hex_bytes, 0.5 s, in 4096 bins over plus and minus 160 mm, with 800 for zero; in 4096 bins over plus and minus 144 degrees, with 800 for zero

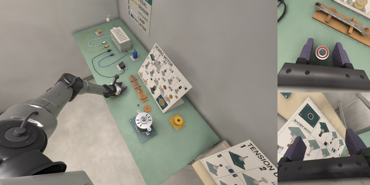R 479 623 -310, 12 98 13, -99 13 -2, 94. L -126 882 546, 58 56 59, 71 0 -71, 47. Base. Head 45 61. Camera 1731, 0 87 48, 100 0 0

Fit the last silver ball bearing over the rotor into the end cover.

8008008008008008000008348247CE7FF8007FFFFF800800800800800
